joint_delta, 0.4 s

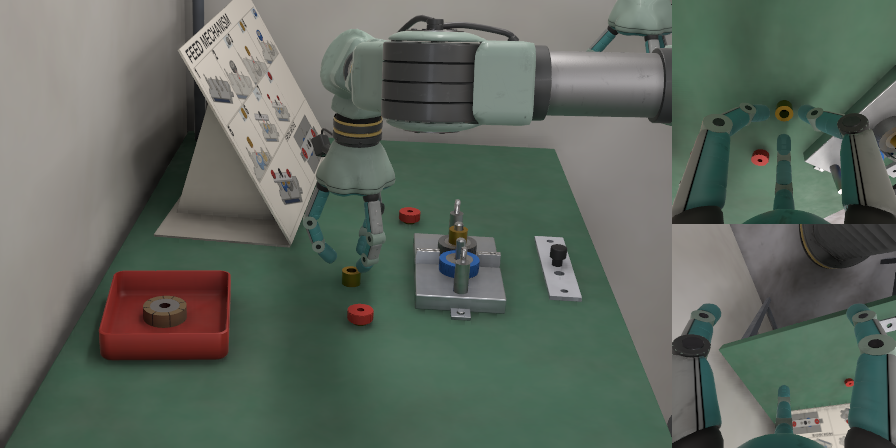R joints 97 33 -88 100 -122 116 118, 501 -145 174, 0 0 -100, 0 100 0, 142, tips 0 -82 147, 71 41 147, -71 41 147. L joints 92 57 -104 90 -117 92 -65, 510 387 43, -1 0 -100, 34 -94 0, 37, tips 0 27 147, 23 -13 146, -23 -13 147. Torso joints 379. Base. Camera -421 1199 605, 70 -59 -39, -63 -77 3

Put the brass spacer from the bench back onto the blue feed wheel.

L471495502490498471510482t500488500i490506500m510506500 B500500500
